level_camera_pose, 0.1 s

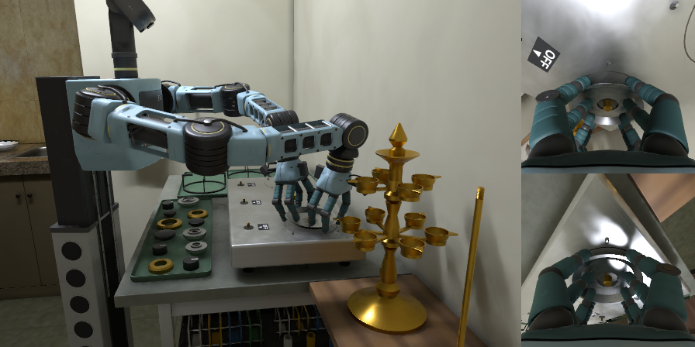R 150 337 856, -17 98 13, -63 -1 -77, 44, tips 19 -30 131, 19 31 131, -19 30 131, -19 -30 131. L 86 335 909, 16 98 -13, 62 0 78, 44, tips 18 30 131, 19 -30 131, -19 -31 131, -19 31 130. Base. Camera 1302, 0 25 97, 100 2 0
R537584464483598513437499423044t500500500i500500500m500500500r500500500 L521584477516598487562500578044t500500500i500500500m500500500r500500500 B500500500

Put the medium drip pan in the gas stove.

R537586465483598513437499422029t499507499i500495500m500501500r500499500 L522586477516598488562500579030t500498500i500510498m500498501r500501500
